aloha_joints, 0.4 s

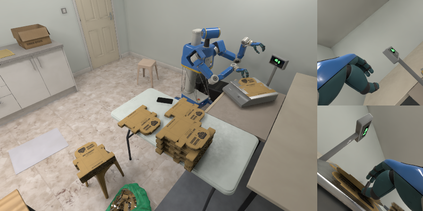R joints 53 2 -58 93 -50 -107 70, 602 55 869, 75 -36 -56, 51 -24 83, 28, tips 15 25 124, 21 68 126, 4 67 125. L joints 39 48 15 129 35 -85 25, 572 308 1092, 72 -1 -69, -69 1 -72, 32, tips 15 -23 124, 21 -70 125, 4 -70 125. Torso joints 417. Base. Camera 1251 -1802 1832, -59 51 -63, 65 76 0
[0.674, 0.838, 0.269, 2.257, 0.610, -1.492, 0.443, 0.33, 0.015, -0.023, 0.124, 0.021, -0.070, 0.125, 0.004, -0.070, 0.125, 0.919, 0.037, -1.011, 1.618, -0.876, -1.863, 1.213, 0.29, 0.015, 0.025, 0.124, 0.021, 0.068, 0.126, 0.004, 0.067, 0.125, 0.417, 0.000, 0.000, 0.000]

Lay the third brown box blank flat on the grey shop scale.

[0.675, 0.838, 0.267, 2.257, 0.609, -1.493, 0.444, 0.34, 0.015, -0.023, 0.124, 0.021, -0.070, 0.126, 0.004, -0.071, 0.125, 0.932, 0.015, -1.003, 1.705, -0.902, -1.932, 1.120, 0.34, 0.015, 0.023, 0.124, 0.021, 0.070, 0.125, 0.004, 0.070, 0.125, 0.417, 0.000, 0.000, 0.000]
